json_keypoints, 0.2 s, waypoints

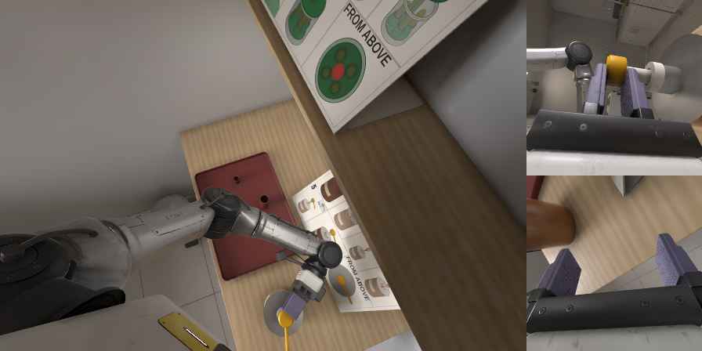R 151 -326 114, 37 56 -74, 37 -82 -44, 94. L 159 -87 200, -100 5 2, -2 0 -100, 21. Base. Head 33 69. Camera 207 30 893, 31 20 -93, 54 -84 0
{"right": {"points": [107.3, -393.8, 202.4, 130.2, -279.6, 138.6, 172.3, -373.0, 88.5]}, "left": {"points": [278.7, -93.0, 197.1, 158.4, -86.7, 179.2, 159.3, -86.6, 220.0]}, "base": [0.0, 0.0, 0.000], "head": [0.573, 1.199]}

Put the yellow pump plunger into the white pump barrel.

{"left": {"points": [278.7, -93.0, 194.3, 158.7, -86.7, 186.9, 159.1, -86.6, 206.9]}, "base": [-0.1, -0.2, 0.000]}
